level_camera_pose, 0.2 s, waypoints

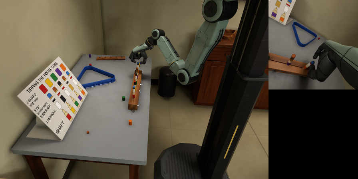R 31 640 1303, -3 100 1, -93 -4 37, 14, tips 22 32 129, 23 78 130, 8 53 81, -13 49 74. Base. Camera 767, 0 55 83, 100 -1 0
R508660576497600501407496537014t500500500i500500500m500500500r500500500 B500500500

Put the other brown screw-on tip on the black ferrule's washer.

R506655571497600501406496535012t500502499i500501500m500500506r500500505
